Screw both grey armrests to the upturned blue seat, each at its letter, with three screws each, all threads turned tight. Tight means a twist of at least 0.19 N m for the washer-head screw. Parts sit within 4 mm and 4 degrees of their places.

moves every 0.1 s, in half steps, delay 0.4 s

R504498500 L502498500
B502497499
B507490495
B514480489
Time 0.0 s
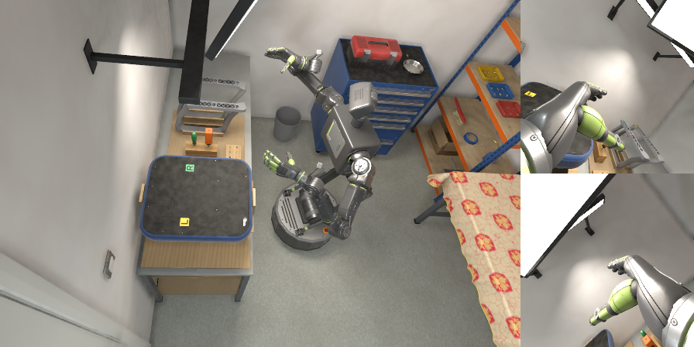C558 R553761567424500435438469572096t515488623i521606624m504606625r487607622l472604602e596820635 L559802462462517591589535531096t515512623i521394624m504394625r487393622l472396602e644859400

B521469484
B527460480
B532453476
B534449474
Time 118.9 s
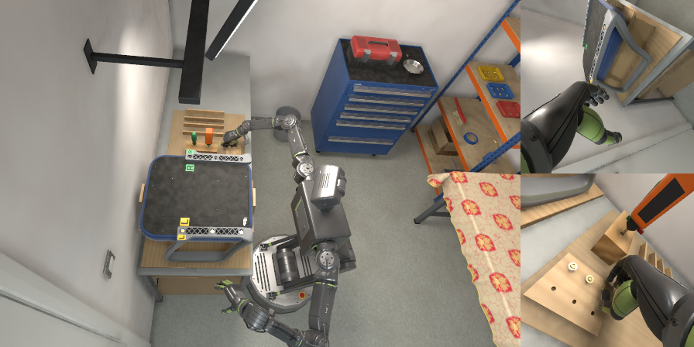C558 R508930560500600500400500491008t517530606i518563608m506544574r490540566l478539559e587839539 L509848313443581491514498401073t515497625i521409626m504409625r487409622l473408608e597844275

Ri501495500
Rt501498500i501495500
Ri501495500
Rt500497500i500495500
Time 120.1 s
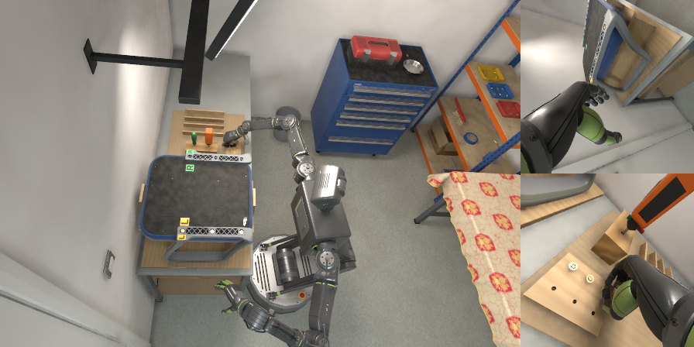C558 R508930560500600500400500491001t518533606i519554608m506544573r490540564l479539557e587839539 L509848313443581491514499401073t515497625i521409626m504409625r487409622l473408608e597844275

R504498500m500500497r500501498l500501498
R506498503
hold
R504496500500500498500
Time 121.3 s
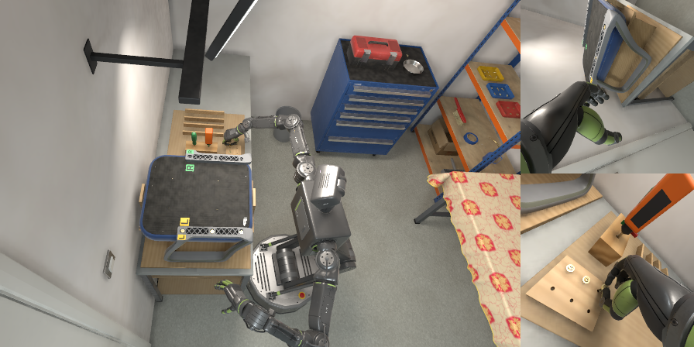C558 R509924560500600500400500491000t518534607i519555608m506544566r490541560l478541553e591838539 L509848313443581491514498401073t515497625i521409626m504409625r487409622l473408608e597844275

R500388498
R500388498
R500390498
R501390494
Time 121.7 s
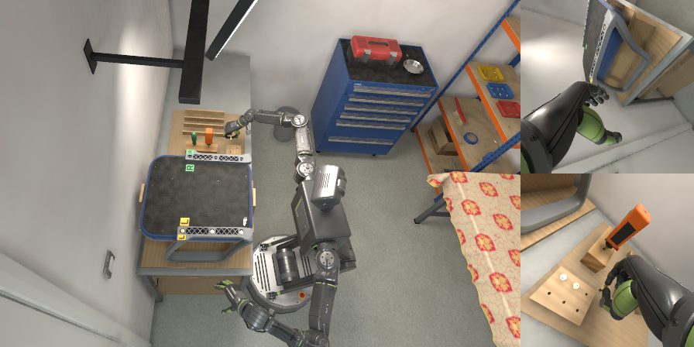C558 R509904561500600500400500491000t518534607i519555608m506544566r490541560l478541553e599837540 L509848313443581491514498401073t515497625i521409626m504409625r487409622l473408608e597844275

R503390484
R507394470
R510402453
R514414437
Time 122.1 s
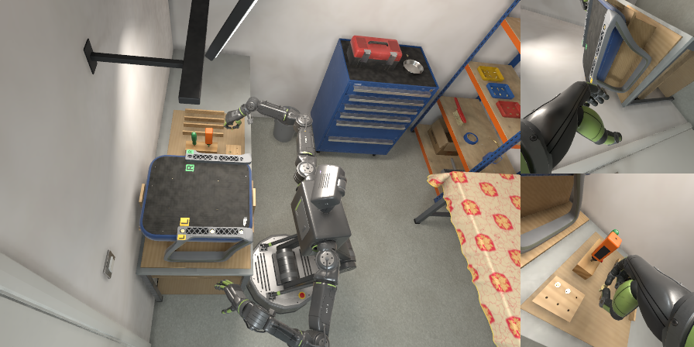C558 R509881561500600500400500491000t518534607i519555608m506544566r490541560l478541553e602835540 L509848313443581491514498401073t515497625i521409626m504409625r487409622l473408608e597844275

R517430419500498500500
R520448405e514506501
R523468398498496500500e514508499
R524482394498496500500e514504499
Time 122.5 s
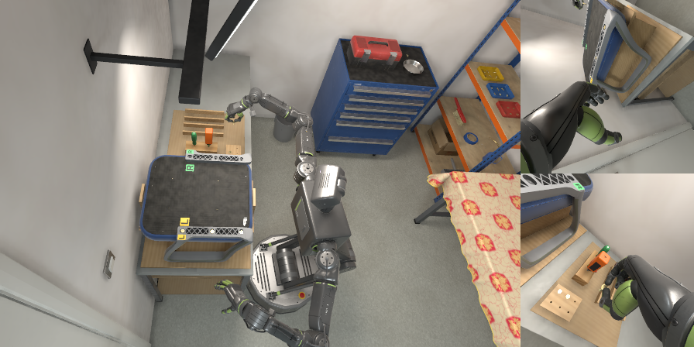C558 R511859553500600500400500491000t518534607i519555608m506544566r490541560l478541553e602834540 L509848313443581491514498401073t515497625i521409626m504409625r487409622l473408608e597844275

R524492394498496500500e514500499
R524496394498496500500e506502501
R524498392498496500500
R524498392
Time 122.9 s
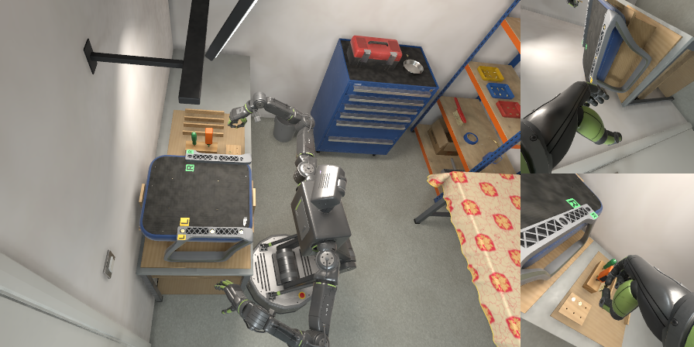C558 R515850533500600501401500489000t518534607i519555608m506544566r490541560l478541553e605835539 L509848313443581491514498401073t515497625i521409626m504409625r487409622l473408608e597844275

R521498397500496500500
R518500407
R514508429498498500500
R508516451
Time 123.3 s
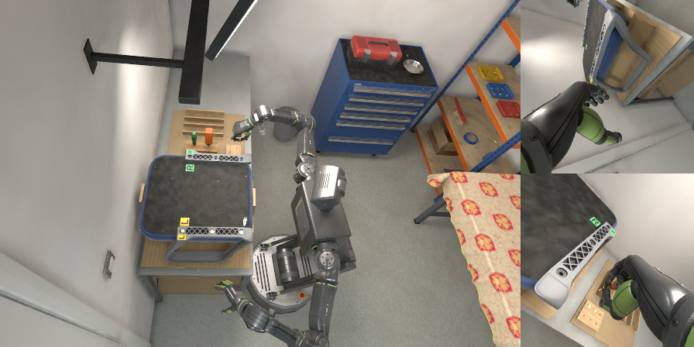C558 R520850510500600500401500486000t518534607i519555608m506544566r490541560l478541553e606835539 L509848313443581491514498401073t515497625i521409626m504409625r487409622l473408608e597844275

R504510476
R503502492
hold
hold
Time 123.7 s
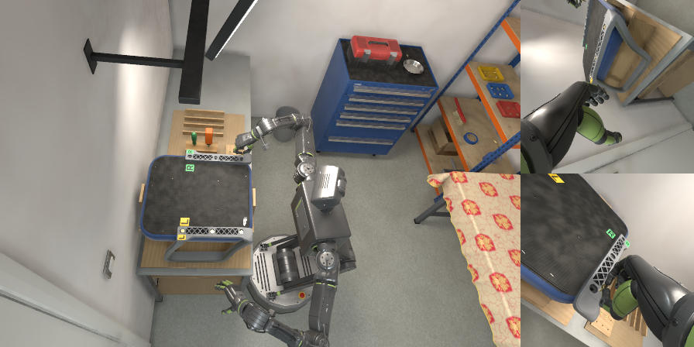C558 R523851493500600501401500485000t518534607i519555608m506544566r490541560l478541553e602834540 L509848313443581491514499401073t515497625i521409626m504409625r487409622l473408608e597844275

hold
hold
R500500502
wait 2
R500498500
hold
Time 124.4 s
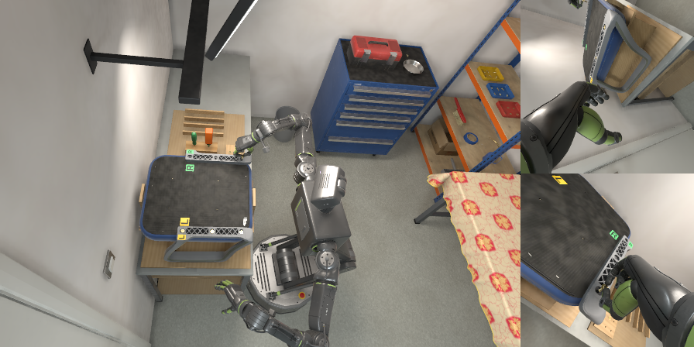C558 R524852491500600500401500485000t518534607i519555608m506544566r490541560l478541553e601834540 L509848313443581491514499401073t515497625i521409626m504409625r487409622l473408608e597844275

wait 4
R500506502496500500500
R498512504494500501500
R497514506494500501500
R498512504494500501500
R500514502
